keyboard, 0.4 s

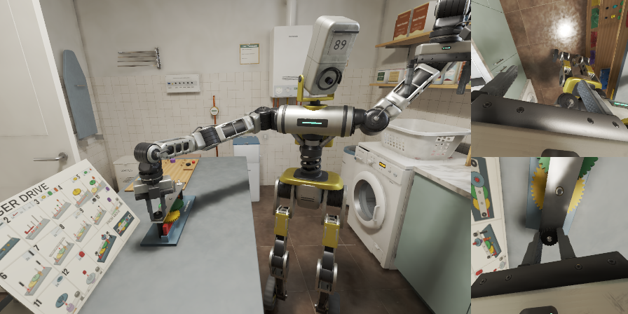R -267 404 647, 0 100 0, 92 0 39, 27. L 562 42 674, 0 100 0, -92 0 40, 110. Base. Camera 507, -1 32 95, 100 3 0

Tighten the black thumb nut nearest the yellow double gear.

R> e11 x27
